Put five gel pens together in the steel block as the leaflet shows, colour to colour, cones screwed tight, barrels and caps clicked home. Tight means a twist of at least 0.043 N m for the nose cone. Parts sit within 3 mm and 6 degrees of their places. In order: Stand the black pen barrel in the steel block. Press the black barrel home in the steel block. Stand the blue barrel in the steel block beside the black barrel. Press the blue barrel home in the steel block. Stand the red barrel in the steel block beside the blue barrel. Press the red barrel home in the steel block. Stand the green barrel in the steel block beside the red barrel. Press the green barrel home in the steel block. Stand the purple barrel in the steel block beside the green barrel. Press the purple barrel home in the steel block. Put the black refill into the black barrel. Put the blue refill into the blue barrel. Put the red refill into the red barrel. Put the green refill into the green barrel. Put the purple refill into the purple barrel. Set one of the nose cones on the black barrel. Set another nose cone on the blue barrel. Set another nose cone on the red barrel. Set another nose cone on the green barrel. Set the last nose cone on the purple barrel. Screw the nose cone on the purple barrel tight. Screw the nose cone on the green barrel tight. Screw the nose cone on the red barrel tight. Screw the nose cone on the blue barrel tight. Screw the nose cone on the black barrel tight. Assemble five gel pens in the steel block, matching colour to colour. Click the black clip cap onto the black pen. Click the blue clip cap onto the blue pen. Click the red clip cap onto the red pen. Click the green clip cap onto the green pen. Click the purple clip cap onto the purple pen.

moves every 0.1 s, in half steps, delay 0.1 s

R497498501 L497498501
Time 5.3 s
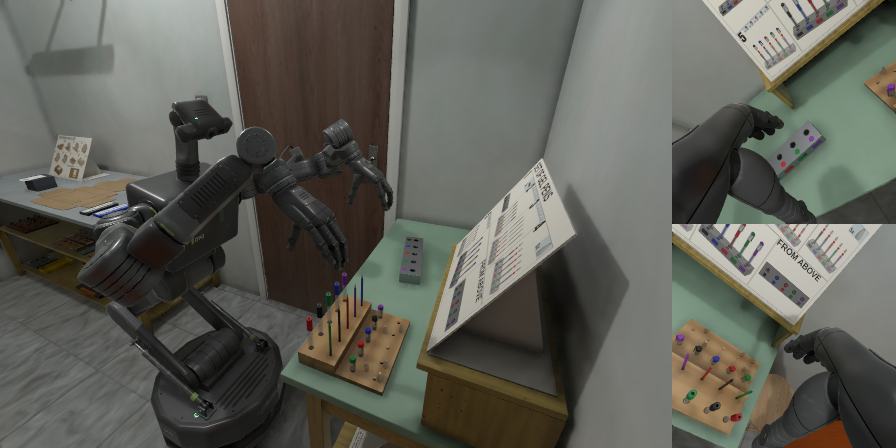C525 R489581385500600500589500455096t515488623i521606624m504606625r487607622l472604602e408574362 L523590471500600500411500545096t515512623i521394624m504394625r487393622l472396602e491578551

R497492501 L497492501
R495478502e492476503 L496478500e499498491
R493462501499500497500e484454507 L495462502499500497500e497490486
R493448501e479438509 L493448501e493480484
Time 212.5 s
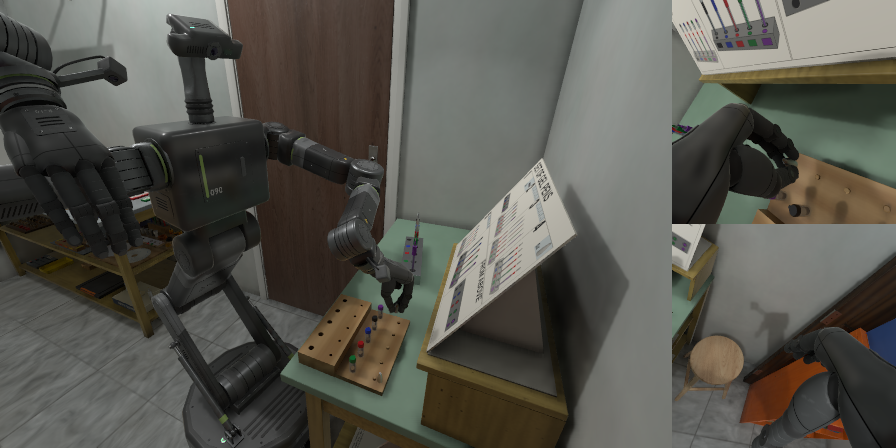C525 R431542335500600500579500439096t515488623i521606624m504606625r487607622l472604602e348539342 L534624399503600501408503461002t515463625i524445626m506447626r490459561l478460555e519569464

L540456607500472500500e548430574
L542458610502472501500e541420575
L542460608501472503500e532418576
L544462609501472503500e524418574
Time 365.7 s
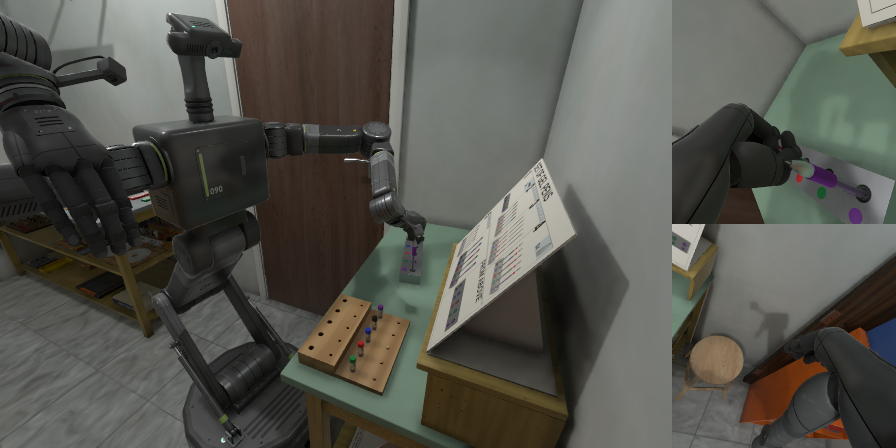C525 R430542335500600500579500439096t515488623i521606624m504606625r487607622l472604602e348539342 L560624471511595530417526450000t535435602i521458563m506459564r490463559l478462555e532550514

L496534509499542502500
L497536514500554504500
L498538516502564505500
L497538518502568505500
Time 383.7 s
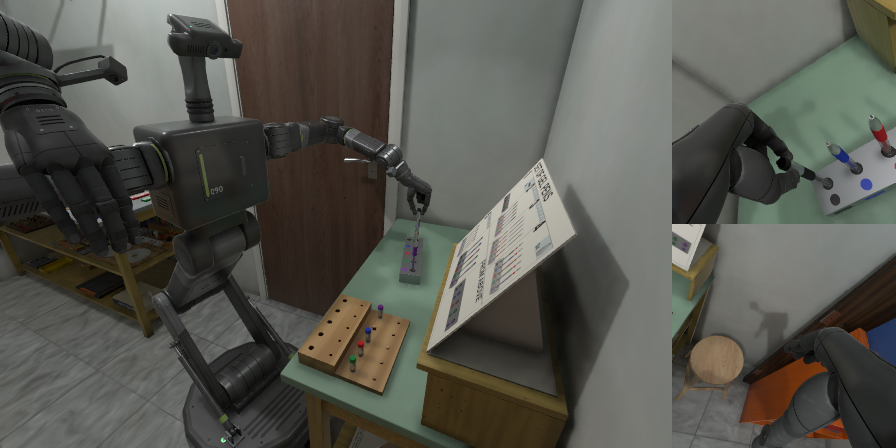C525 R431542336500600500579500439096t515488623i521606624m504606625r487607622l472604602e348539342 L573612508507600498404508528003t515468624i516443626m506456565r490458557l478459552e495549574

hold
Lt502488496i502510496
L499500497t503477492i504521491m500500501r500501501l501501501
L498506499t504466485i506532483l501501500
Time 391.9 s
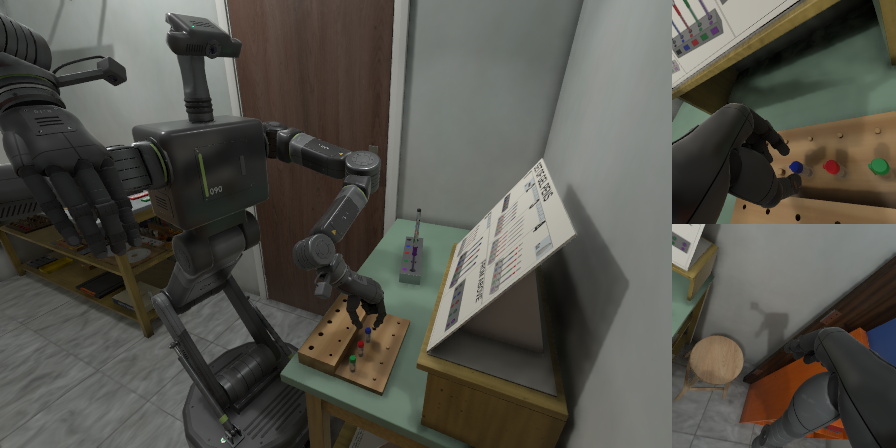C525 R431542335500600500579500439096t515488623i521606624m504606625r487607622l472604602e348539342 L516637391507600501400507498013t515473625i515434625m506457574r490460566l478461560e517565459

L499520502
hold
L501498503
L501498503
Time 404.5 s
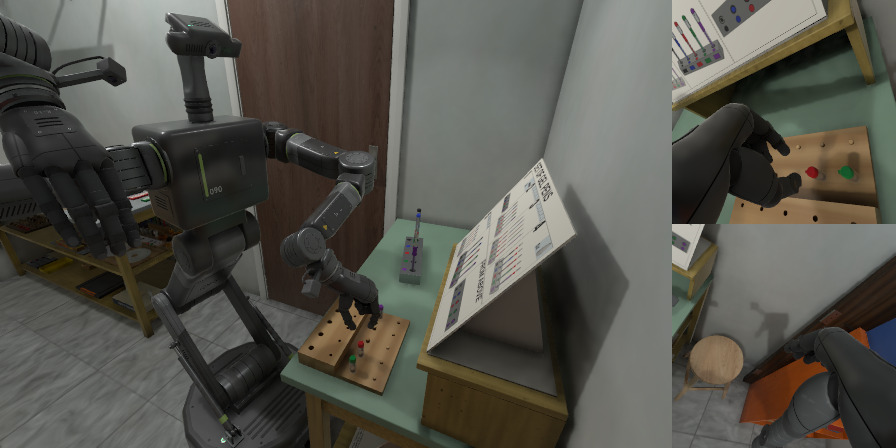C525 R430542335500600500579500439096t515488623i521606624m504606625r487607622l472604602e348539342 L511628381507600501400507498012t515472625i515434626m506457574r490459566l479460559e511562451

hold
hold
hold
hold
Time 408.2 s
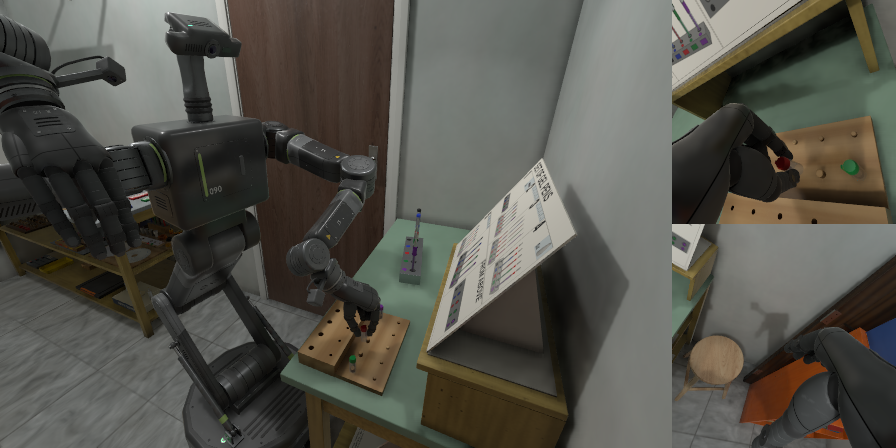C525 R431542335500600501579500439096t515488623i521606624m504606625r487607622l472604602e348539342 L516631390508600500400508501003t515467625i516443626m506456567r490459560l479459554e519562462

L552456599499508502500t501491498m500500501e559456600
L551458598501508503500i501509497
L551460598502508501500t501492498i501508498m500500499
L551458597502508501500t501491497i501509497m500500499r500500499
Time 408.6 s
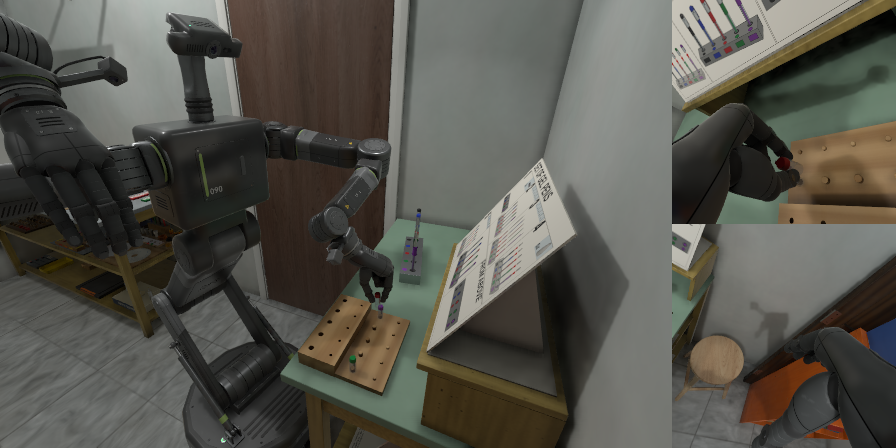C525 R431542335500600501579500439096t515488623i521606624m504606625r487607622l472604602e348539342 L525624407507600499400507506003t515467625i516443626m506456568r490458560l478459554e528556478

L552460599500508500500i502510497l500500499e523462618
L554462600500508500500i501509497m500500499
L553464602500508500500t501493498i501507498
L552464599502508501500m500500501r500500501l501500501
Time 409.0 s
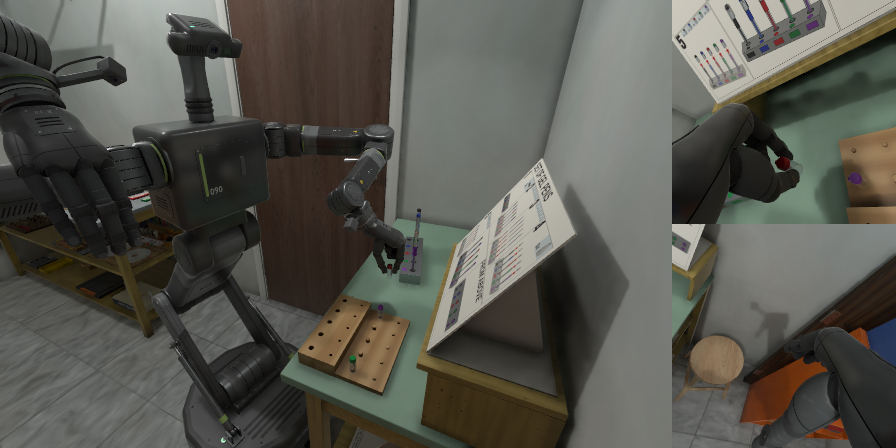C525 R431542335500600501579500439096t515488623i521606624m504606625r487607622l472604602e348539342 L535616426507600499401507512003t514467625i516443626m506456567r490459559l478459553e533549502

L552464601500508500500e481476626
L553464602500508500500t502492498e470480626
L554466600500508500500e461484627
L552468599500508500500e453490621
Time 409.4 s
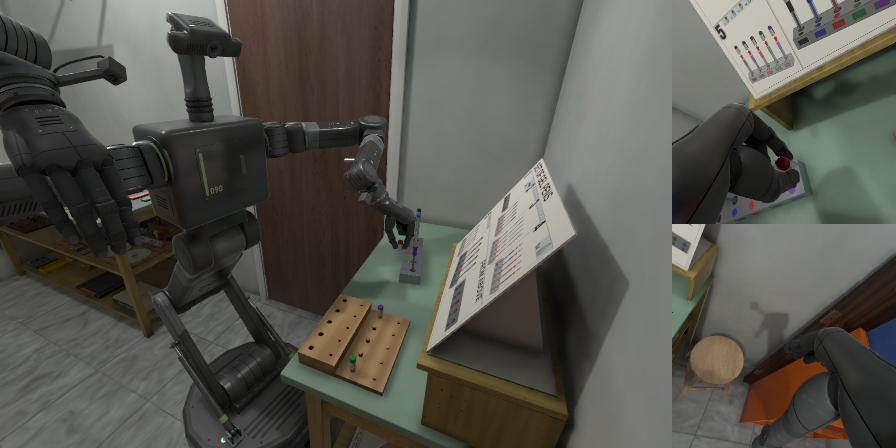C525 R431542335500600500579500439096t515488623i521606624m504606625r487607622l472604602e348539342 L545609446507600498402507518003t515467625i516443626m506456567r490459560l479459554e529544528

L553468602500508500500
L553468602500508500500
L554470600500506500500t501491498i501508498
L550478594500506500500t501490497i501509497m500500499r499500499
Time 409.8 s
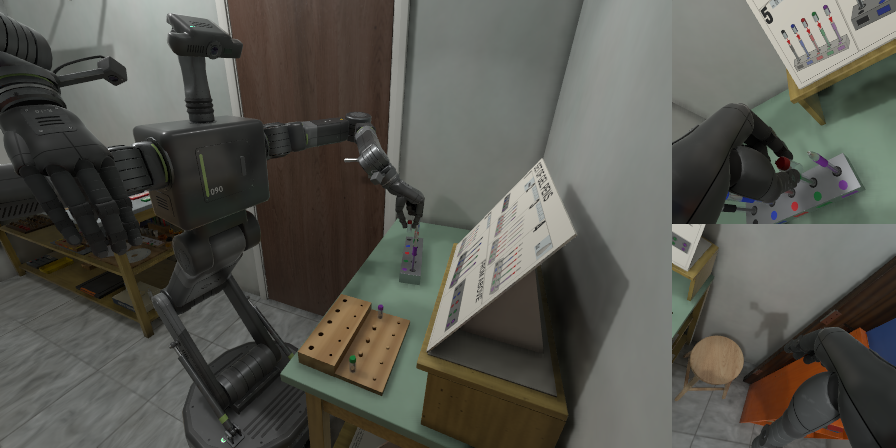C525 R431542335500600500579500439096t515488623i521606624m504606625r487607622l472604602e348539342 L556603466507600498403507523003t515467625i516443627m506456567r490459560l479459554e518544551

L548488584500506500500i502510497l500500499
L535504562501506498500i502511496m500500498r500499498
L518522531r500499498l500500498
L504524506m500500498
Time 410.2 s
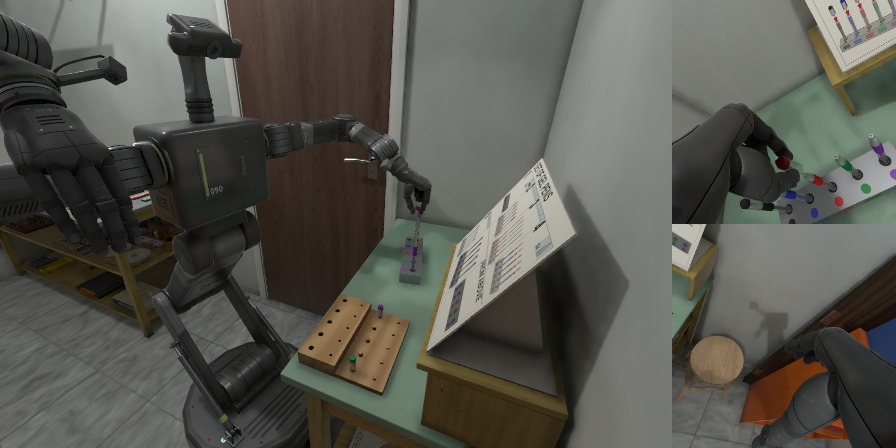C525 R430542336500600500579500439096t515488623i521606624m504606625r487607622l472604602e348539342 L565601483507600498404507527003t515467625i516443626m507456566r490458559l479459554e507546564

L501514498t501492498i501507498
Li501506498m500500501r500500501l500500501
Lm500500502r500501502
Li501507498l500500502
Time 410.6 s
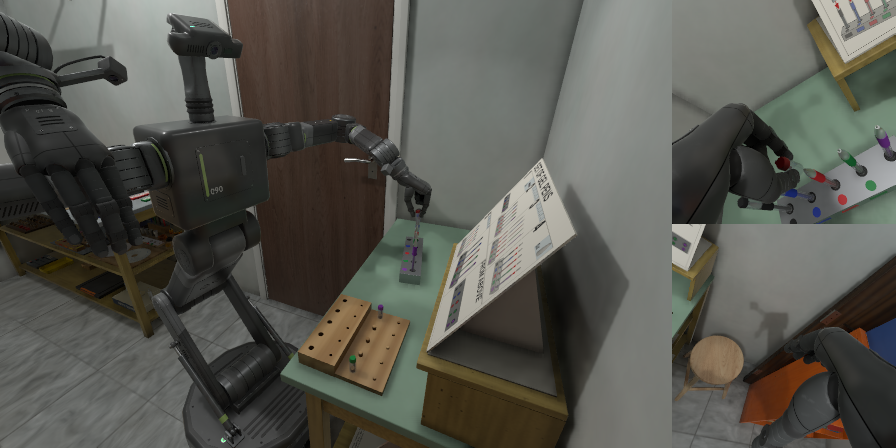C525 R431542335500600500579500439096t515488623i521606624m504606625r487607622l472604602e348539342 L565604484507600498404508528003t515467625i516443626m507456566r490458558l478459553e507547564

Lm500500502
hold
hold
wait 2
L500500496
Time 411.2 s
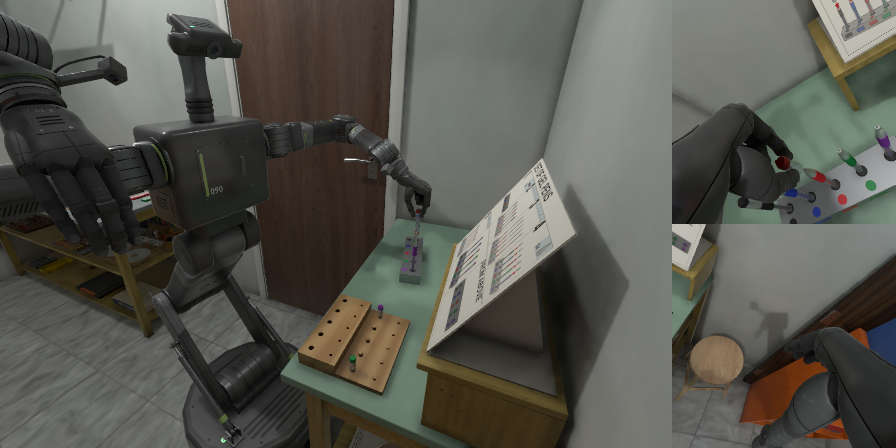C525 R431542335500600500579500439096t515488623i521606624m504606625r487607622l472604602e348539342 L565604484507600498404508528003t515467625i516442626m507456568r490459560l478459554e507547564

hold
hold
hold
L503508499
L504518500
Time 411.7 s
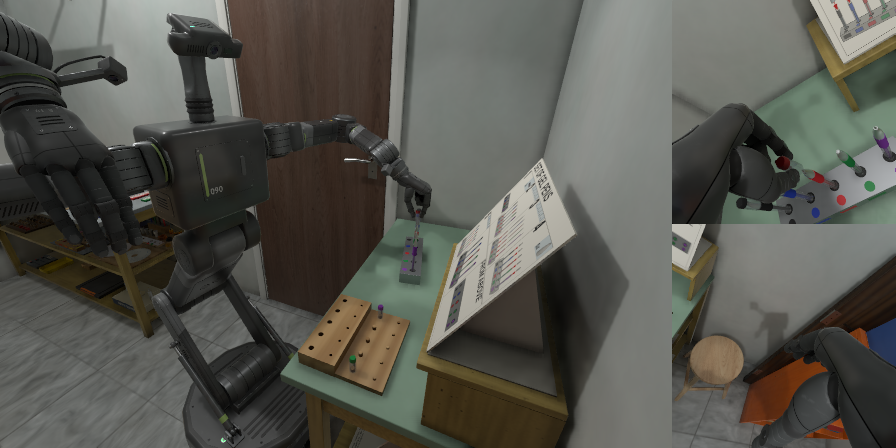C525 R431542335500600500579500439096t515488623i521606624m504606625r487607622l472604602e348539342 L565604483507600498404508528003t515467625i516442626m507456568r490459560l478459554e507547564

L504528500
L502530501
L500530500
L498526499
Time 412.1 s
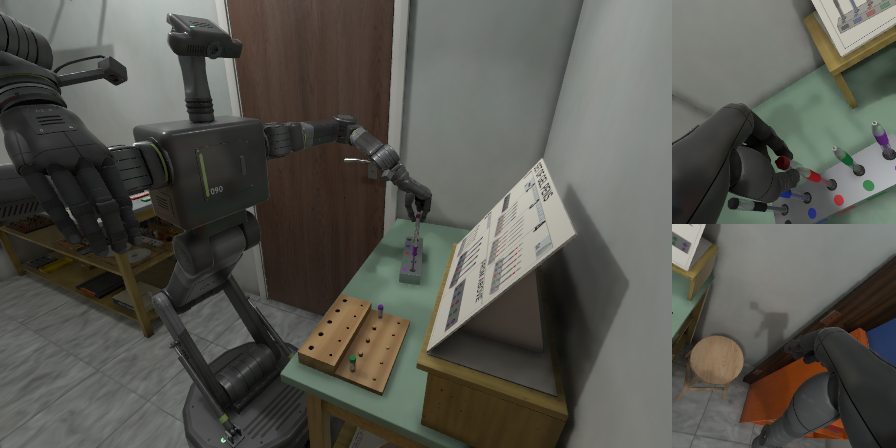C525 R431542335500600500579500439096t515488623i521606624m504606625r487607622l472604602e348539342 L566610484507600498404508528003t515467625i516442626m507456568r490459560l478459554e508547563

L499516497
hold
L500500500
hold
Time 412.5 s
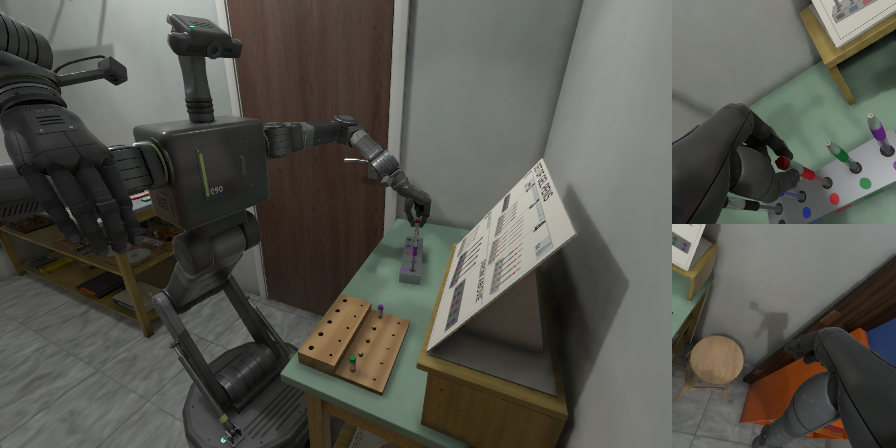C525 R431542335500600500579500439096t515488623i521606624m504606625r487607622l472604602e348539342 L566613483507600498404508528003t515467625i516442626m507456568r490459560l478459554e509547563

hold
L501500498t502488497i501512496r500500501
L501502498t503483495i503517494m500500499r500500499l501500499
L500506500t503480493i504520492m500500497r500499498l501500498
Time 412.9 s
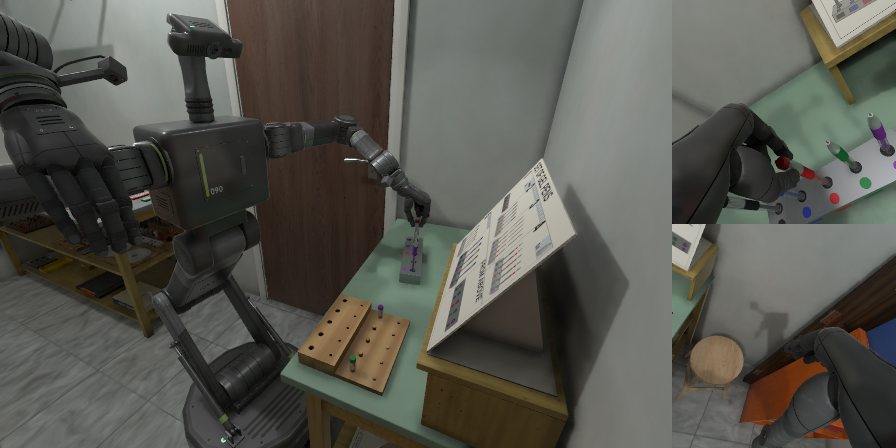C525 R431542335500600500579500439096t515488623i521606624m504606625r487607622l472604602e348539342 L566613483507600498404508528003t515467625i516442626m507456568r490459560l478459554e509547563

L499510502l500499498
L498516504t503479493i502522491m500500497r500499498l500499498
L498520504t505476491i500526488r500499498
L500522504501500503500t507473489i502529486m500499498
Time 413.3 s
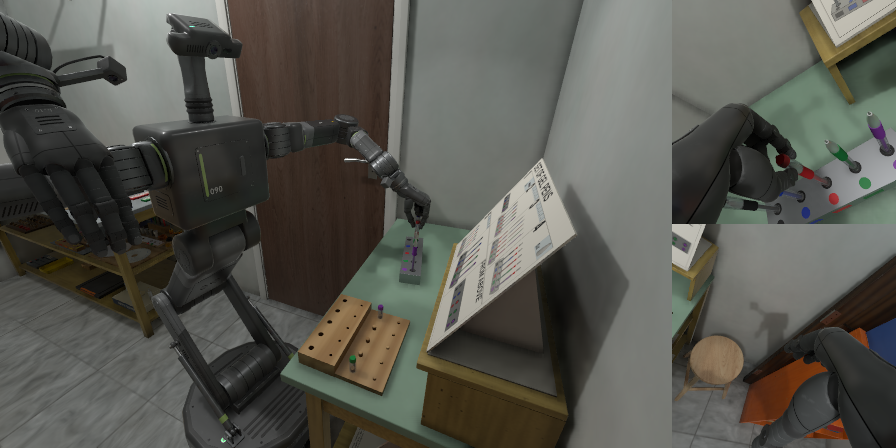C525 R430542335500600500579500439096t515488623i521606624m504606625r487607622l472604602e348539342 L566613483508600497404508528001t513465624i519443626m507456565r490458558l478459552e509548563

L500522504t508470487i506532484l500500499
L500522504t509466484i507534481
Lt509464482i507537478
L500520504
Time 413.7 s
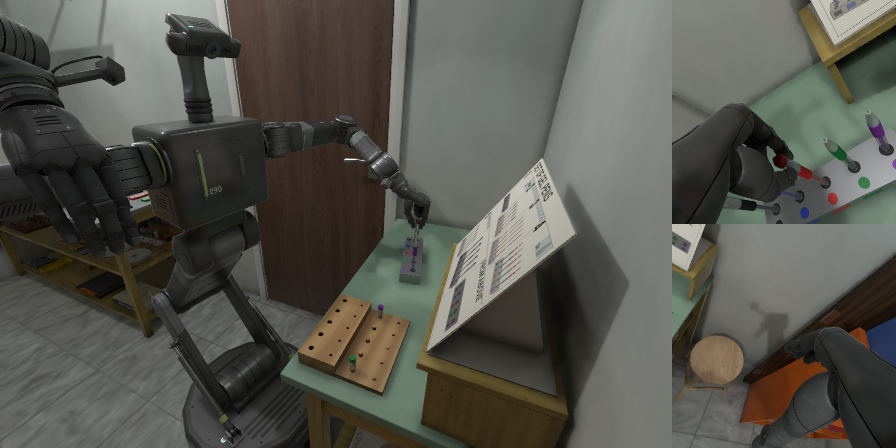C525 R430542335500600500579500439096t515488623i521606624m504606625r487607622l472604602e348539342 L566614483508600497404508528001t513465624i516443626m507455563r490457556l478458551e509548562

Li508537479
Lt507464482
L500514504t505471487i506531484r499500499
L501502503t505476491i505526488
L502494501t505480493i504523491
L501488498t505482494i503520492
L501488498t505484495i503517494
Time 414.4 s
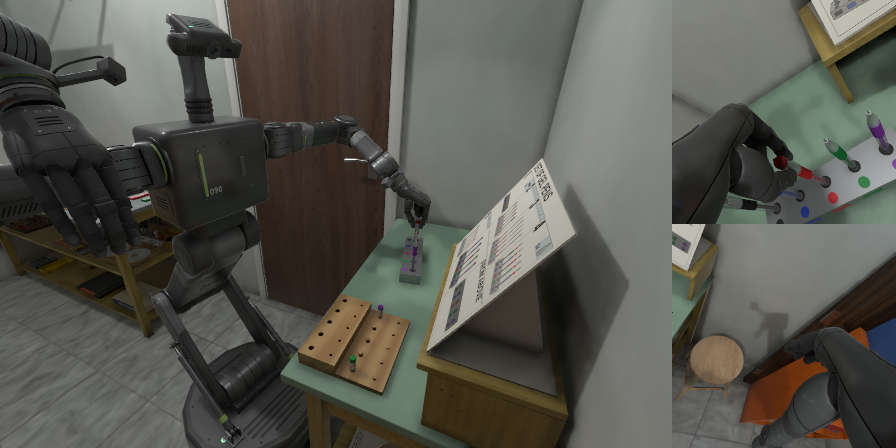C525 R430542335500600500579500439096t515488623i521606624m504606625r487607622l472604602e348539342 L566614483507600498404507528002t512466624i516443626m507455563r489457556l478458551e509548562

Lt504486496i503514495
hold
Lt503486496i501513495
Lt503487496
Lt502490497i501509497
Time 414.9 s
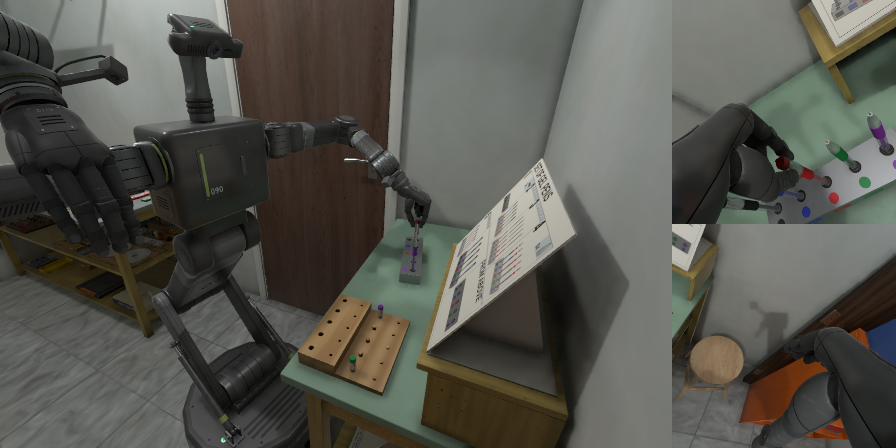C525 R431542335500600500579500439096t515488623i521606624m504606625r487607622l472604602e348539342 L566613483507600498404507528003t513467625i516444626m507455563r489457556l478458551e509548562

Lt501496499i501503499
Lt501500500i501499500
Lt500501500i500499500
Lt500501500i500498500
Lt500502500i500498500
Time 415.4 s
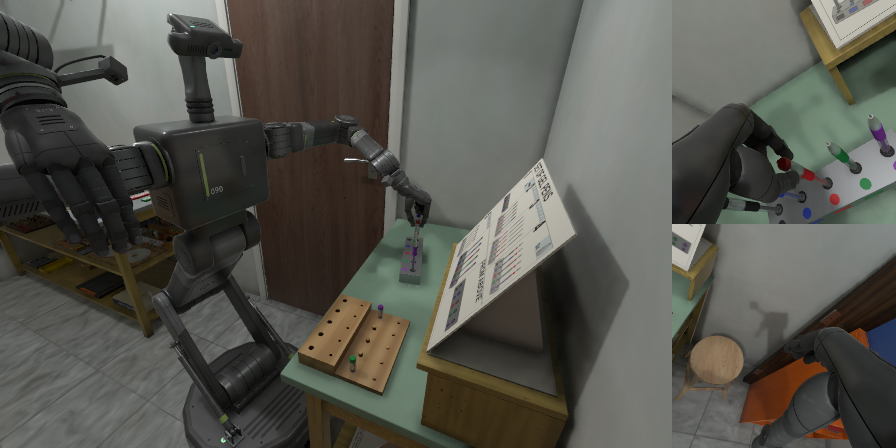C525 R431542335500600500579500439096t515488623i521606624m504606625r487607622l472604602e348539342 L566612483507600498404507528006t513469625i517442626m507455563r489457556l478458551e509547563

Lt501505499i500493499m500500502r500501501l500501501
Lt501506499i499492499m500499504r500501502
Lt501503499m500501505r500502506l501502505
Lt501500500i499498500m500502507r500501504l501501504
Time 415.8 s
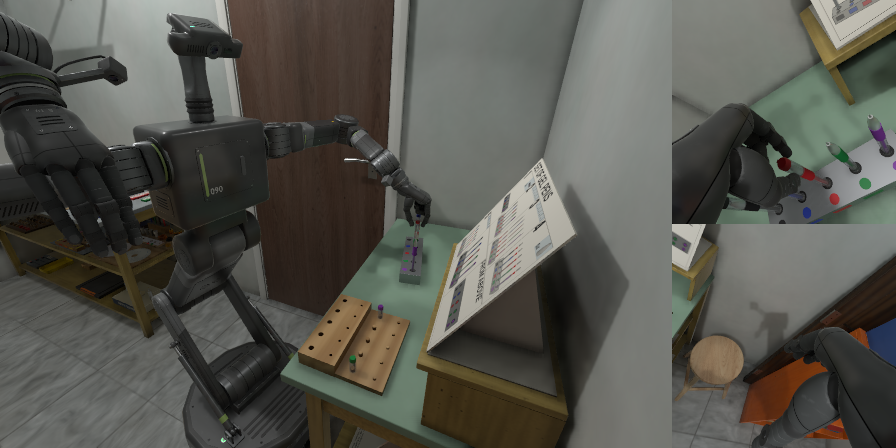C525 R431542335500600500579500439096t515488623i521606624m504606625r487607622l472604602e348539342 L566612483507600498404507528013t514473624i516436626m507454565r490458557l478459551e509547563

L500498500i499500500
L500488500m500501504r501502503l501501503
L500474500r501502503
L500458500m500500502r500501503l501501503
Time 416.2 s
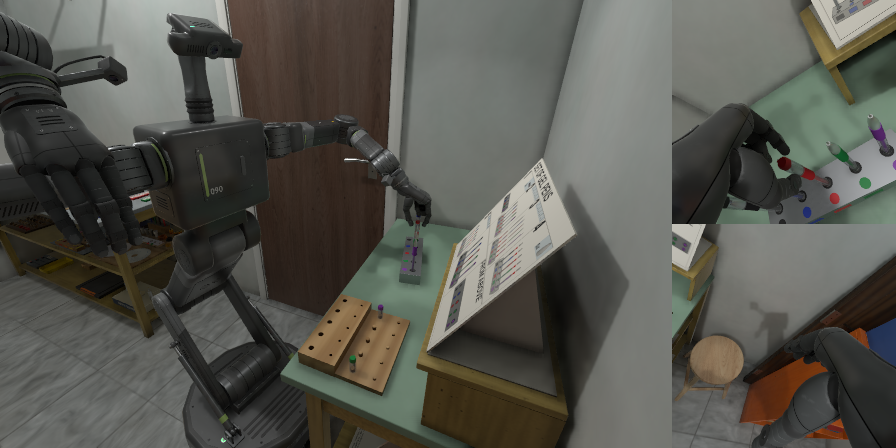C525 R431542335500600500579500439096t515488623i521606624m504606625r487607622l472604602e348539342 L566612483507600498404507528013t515473624i515433626m507457572r490460562l478461556e508547563

L497450497
L486446481500498500500r500499501
L469450459500496500500r500499501l500499501
L452466433500494500500r500499501e541484458
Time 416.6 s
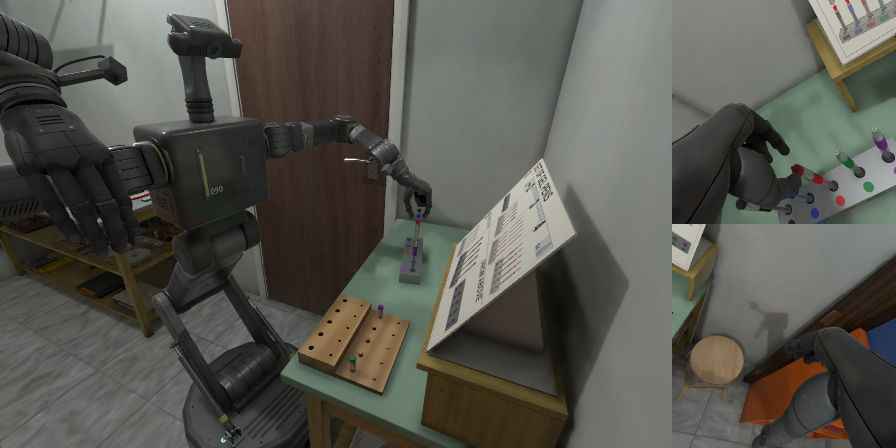C525 R431542336500600500579500439096t515488623i521606624m504606625r487607622l472604602e348539342 L565602482507600498404507528013t515473624i515433626m507457573r490461565l479462559e508547563

L438482414500492500500e554478436
L431498405502492501500r500500501e564474418
L430508402502492501500
L433514404500492500500m499500501
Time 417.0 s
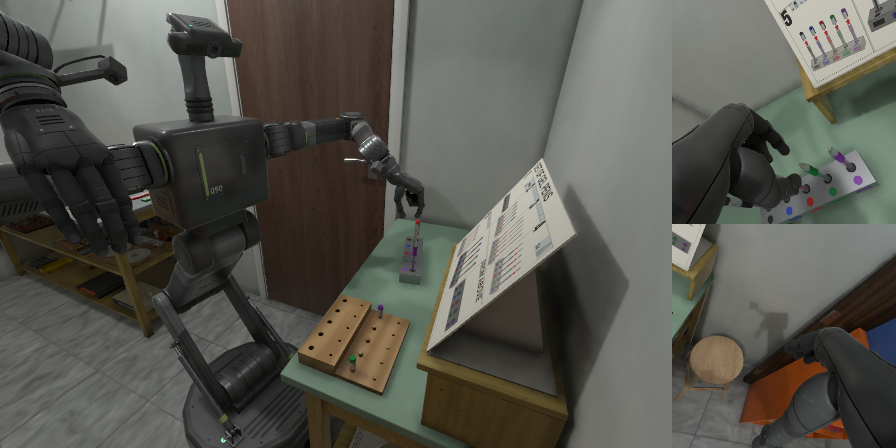C525 R431542335500600500579500439096t515488623i521606624m504606625r487607622l472604602e348539342 L553598467507600498403507523013t515473624i515433626m507457574r490460566l479461560e517543552

L435516404500492500500
L438518403499494502500
L439520402499494502500e537500366
L441524400500492500500e528504362
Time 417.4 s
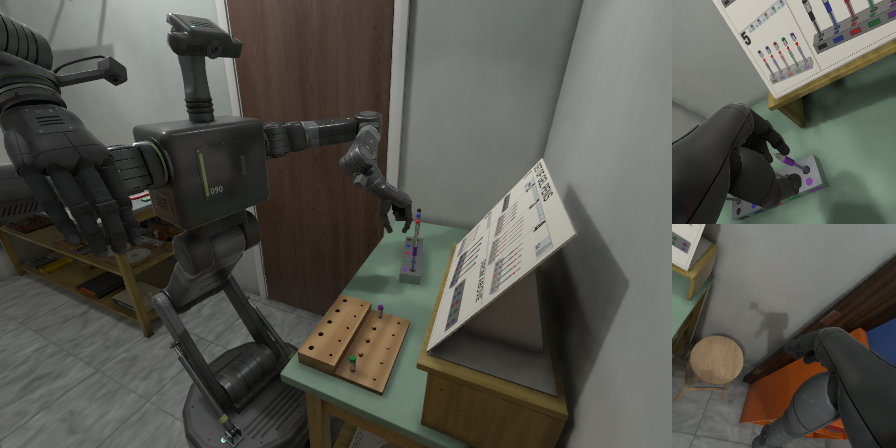C525 R431542335500600500579500439096t515488623i521606624m504606625r487607622l472604602e348539342 L540601448507600499402507518013t515473624i515433626m506457574r490460566l479461560e529542529

L443524401500492500500e515508357
L445526402500492500500e504516363
L448526401500494500500e493522370
L450526400500494500500e481524371
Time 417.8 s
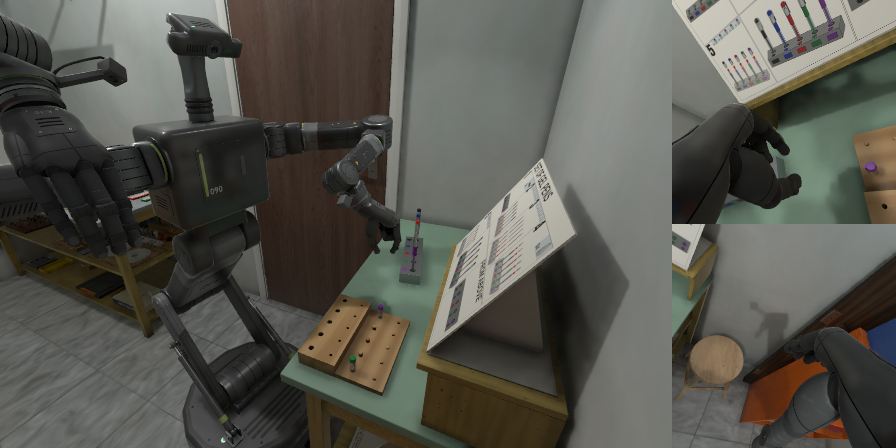C525 R431542335500600500579500439096t515488623i521606624m504606625r487607622l472604602e348539342 L529607427507600499401507512013t515473624i515433626m506457574r490460566l479461560e533543502

L452530400500492500500e474524379
L455532399498492499500e462528381
L455530399498492499500e455530389
L457530400498494499500e449530397
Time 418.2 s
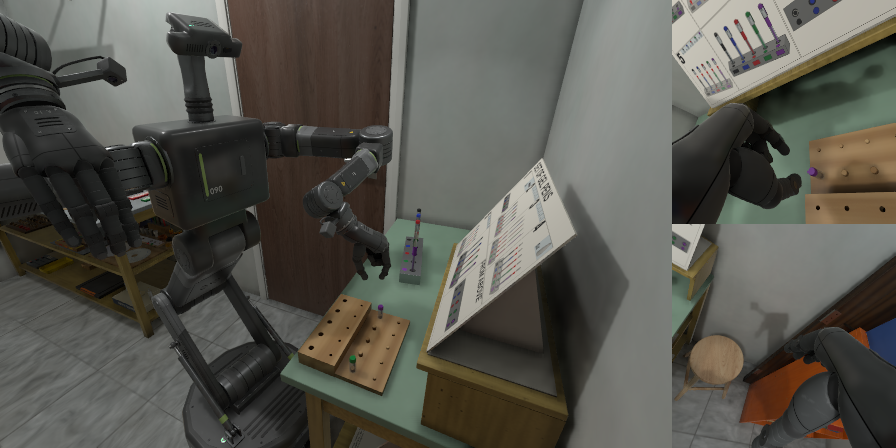C525 R431542335500600500579500439096t515488623i521606624m504606625r487607622l472604602e348539342 L520613407507600500401507507013t515473624i515433626m506457574r490460566l479461560e528548476

L457534398499494502500e441530400
L462536398500494500500
L463536401498492499500e424544411
L467538411e424560428
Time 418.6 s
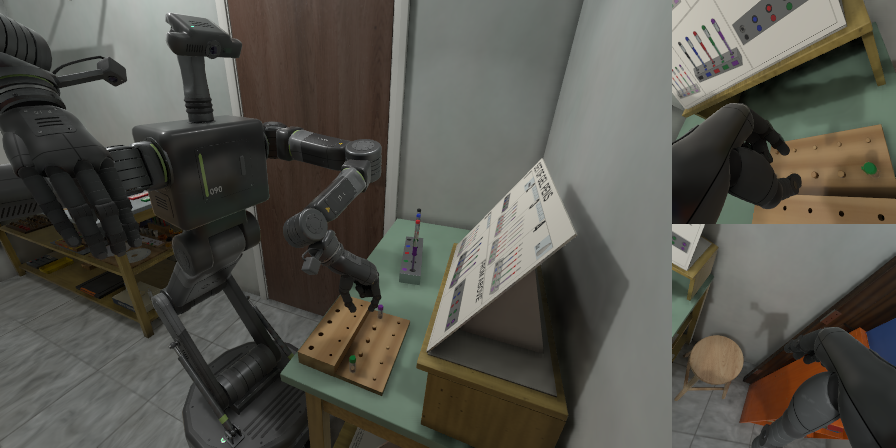C525 R431542335500600500579500439096t515488623i521606624m504606625r487607622l472604602e348539342 L511620386507600501400507502013t515473624i515433626m506457574r490460566l479461560e516555456

L475540429498494499500e428570449
L486538460e449560473
L496534488e473548493
L503522503
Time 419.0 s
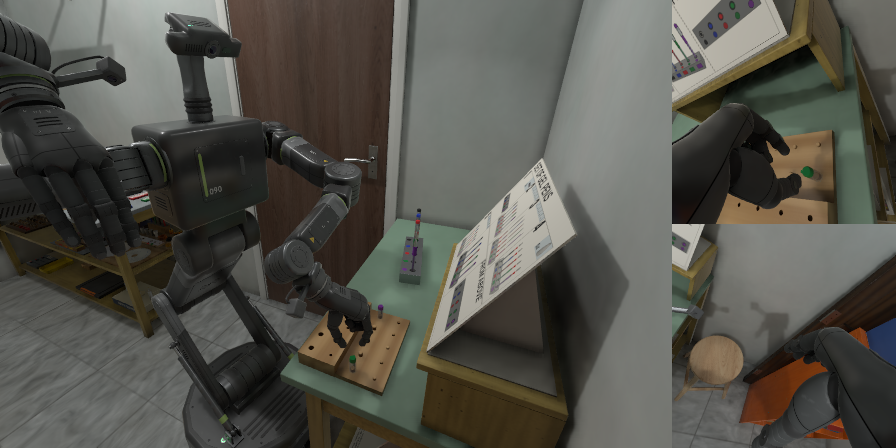C525 R430542335500600500579500439096t515488623i521606624m504606625r487607622l472604602e348539342 L506628371507600501400507498013t515473624i515433626m506457574r490460566l479461560e502567444

hold
hold
hold
hold
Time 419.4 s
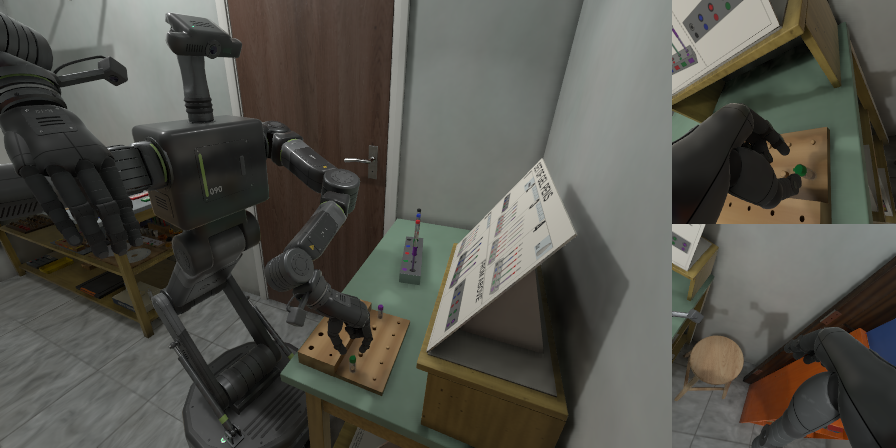C525 R431542335500600500579500439096t515488623i521606624m504606625r487607622l472604602e348539342 L506631371507600500400507498013t515473624i515433626m506457574r490460566l479461560e502570445

hold
hold
L500496504
L500496504
hold
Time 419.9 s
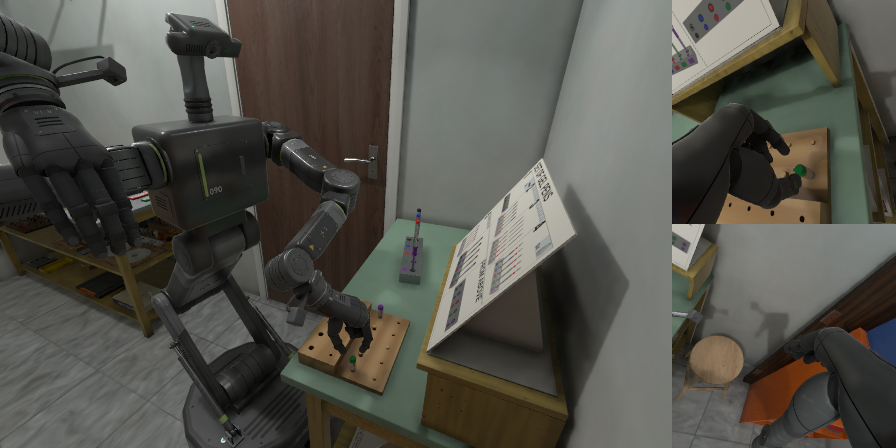C525 R431542335500600500579500439096t515488623i521606624m504606625r487607622l472604602e348539342 L506631371507600500400507498013t515473624i515433626m506457574r490460566l479461560e502570445

hold
L501522503
L501546503e483534500
L499554502e478544502
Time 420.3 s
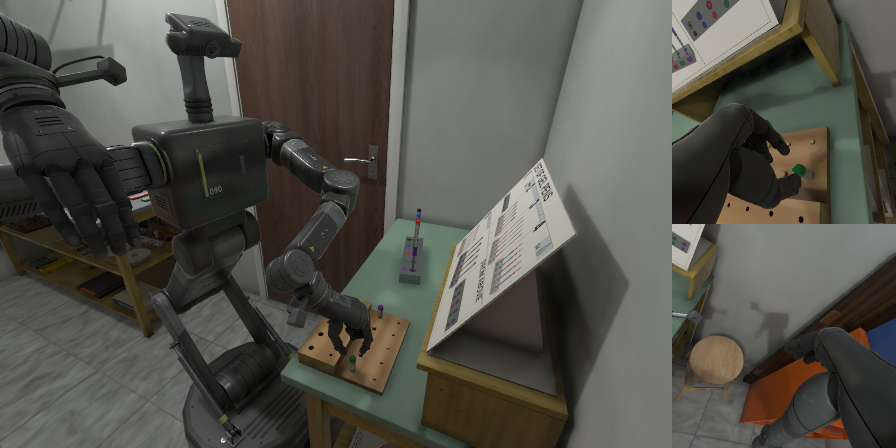C525 R431542335500600500579500439096t515488623i521606624m504606625r487607622l472604602e348539342 L506633371507600500400507498013t515473624i515433626m506457574r490460566l479461560e502571445

L499540502e482534501
L499520502e489518500
hold
hold
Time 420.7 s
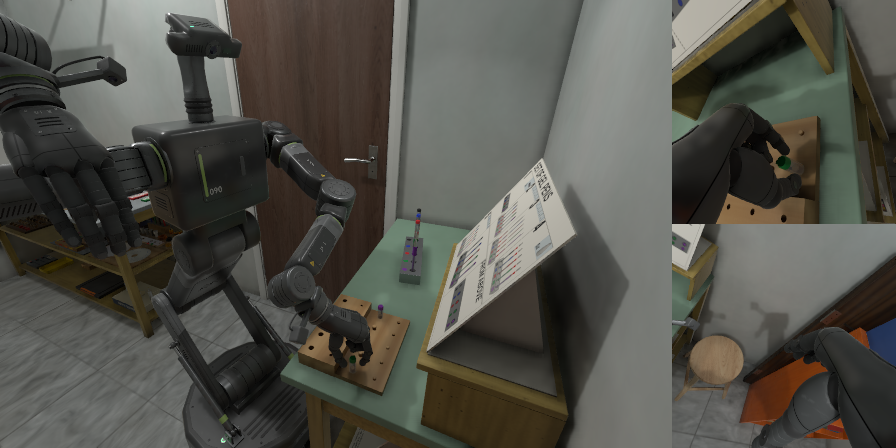C525 R431542335500600500579500439096t515488623i521606624m504606625r487607622l472604602e348539342 L506641371507600500400507498013t515473624i515433626m506457574r490460566l479461560e499577445

L499498502
hold
Lt500495500i500505500
hold
Lt500495500i500506500
Lt500496500i501506500
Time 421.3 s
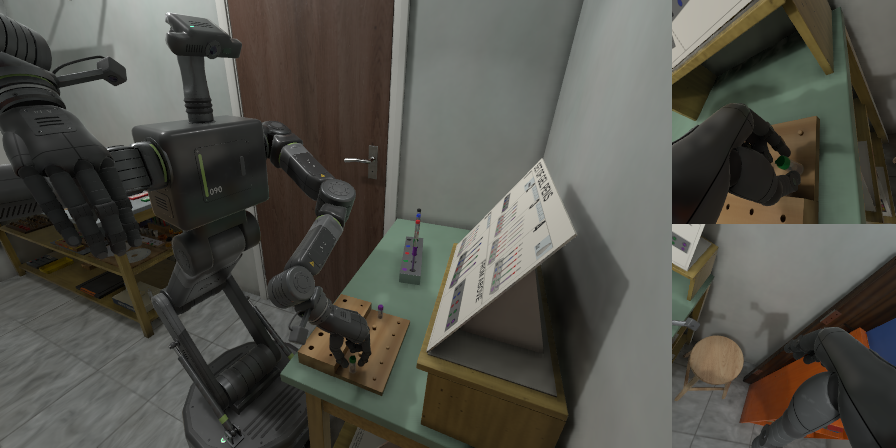C525 R431542335500600500579500439096t515488623i521606624m504606625r487607622l472604602e348539342 L506641371507600500400507498007t515469624i515437626m506457574r490460566l479461560e498578445

Lt500496500i501506500
Lt500498500
Lt500496498i500505498m500500499r500500499
Lt501493498i501507497m501500497r500500497l500500497
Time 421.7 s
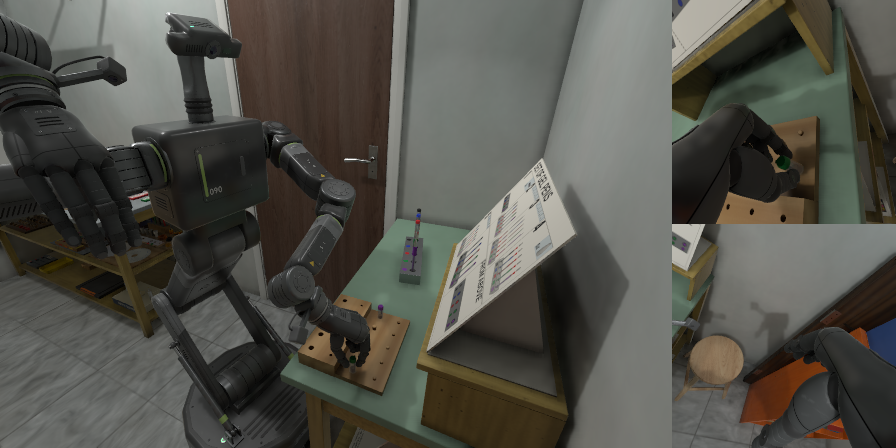C525 R431542335500600500579500439096t515488623i521606624m504606625r487607622l472604602e348539342 L506641371507600500400507498003t515467625i516441626m506457574r490460566l479461560e498577445

L499490502l501500497
L499476502t501491498i501507498m500500497r500500497
L508462516m500500497r500500497l501499498
L521454539500504500500m500500497r500500497l500500498
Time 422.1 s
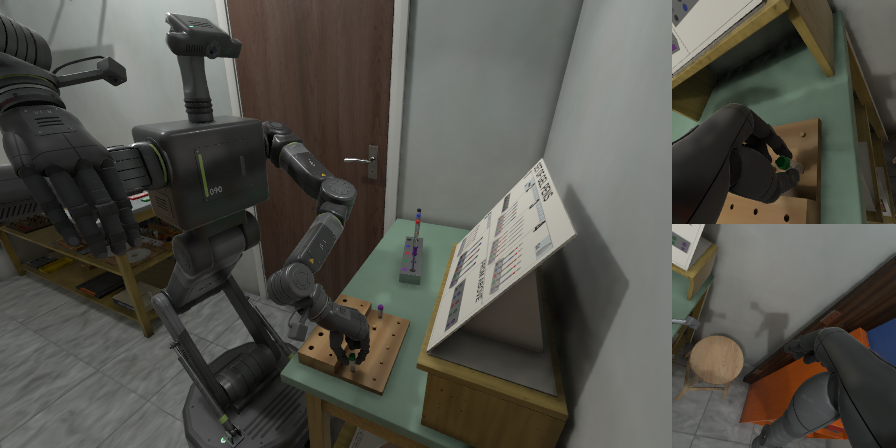C525 R431542335500600500579500439096t515488623i521606624m504606625r487607622l472604602e348539342 L506638371507600500400507498002t515467624i516442625m506457571r490460563l479461557e499577445

L536454565500506500500
L547452582500508500500m500500497r500499497l500500498e577476575
L553454593500508500500e577472586
L551456597500508500500e572472592
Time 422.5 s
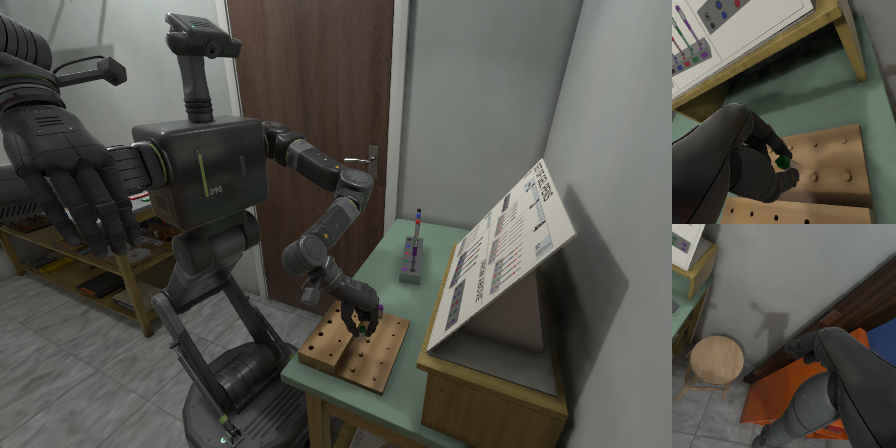C525 R431542335500600500579500439096t515488623i521606624m504606625r487607622l472604602e348539342 L513629384508600499400508503002t515466624i516442626m507456568r490460559l479460554e511573456

L553458597502508501500m500499498r499499499l500499499e564476597
L553458597502508501500e556474601
L554460595502508501500e548470604
L553462597499508502500m500500499r500499499l500499499e540470609
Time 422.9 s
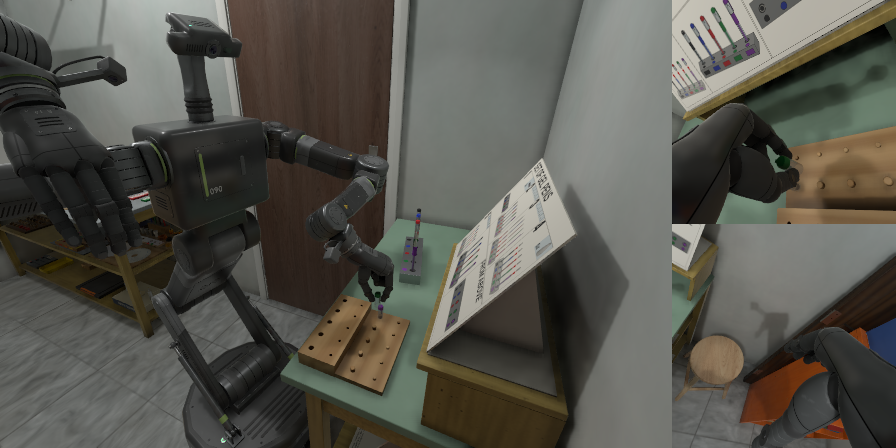C525 R431542335500600500579500439096t515488623i521606624m504606625r487607622l472604602e348539342 L525620405507600499401507509003t515466624i516442626m507455565r490459558l478459553e527567481

L555462598500508500500e532468612
L555462598500508500500e522468615
L553464597502508501500e514468618
L553462597500508500500e504468618
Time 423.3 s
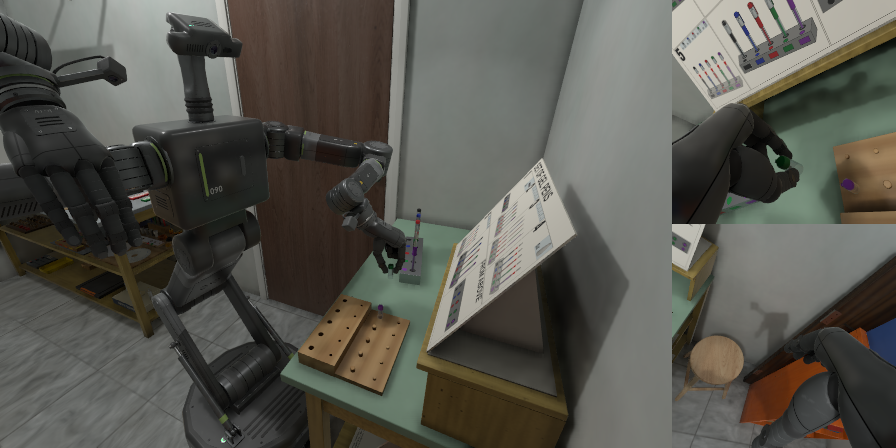C525 R431542335500600500579500439096t515488623i521606624m504606625r487607622l472604602e348539342 L535613422507600499401507514003t515466624i516442626m507455565r490458557l478458552e531562499

L552464599500508500500e494470621
L554464600500508500500e484470623
L556466601502508501500e474472621
L557468599502508501500e466472616
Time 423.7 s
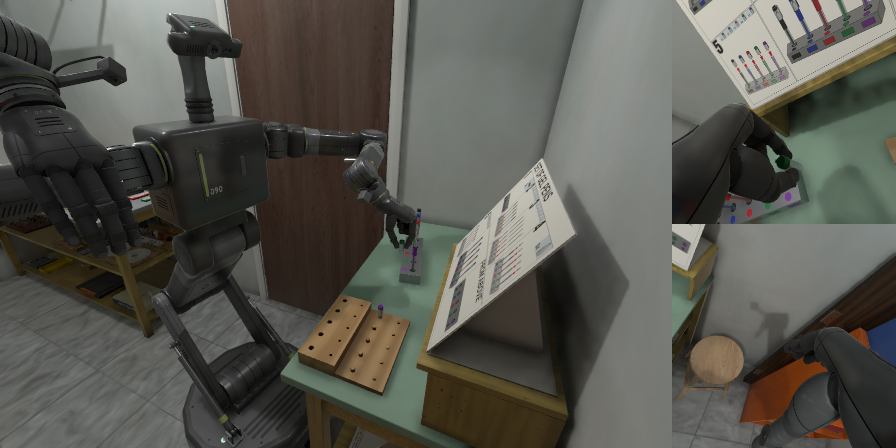C525 R431542335500600500579500439096t515488623i521606624m504606625r487607622l472604602e348539342 L546606444507600499402507520003t515466624i516442626m507455565r490458557l478458552e529554529

L555470598500508500500e456476612
L554472600500508500500e449476609
L552478595500506500500
L548486584500506500500
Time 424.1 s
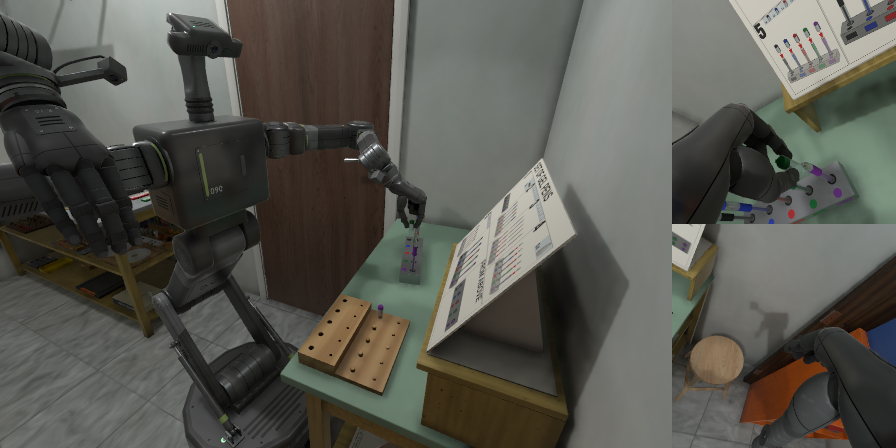C525 R431542335500600500579500439096t515488623i521606624m504606625r487607622l472604602e348539342 L556601461507600498404507525003t515466624i516442626m507455565r490458557l478458552e522551545

L536502560
L518520531500502500500
L506526507
L501516498
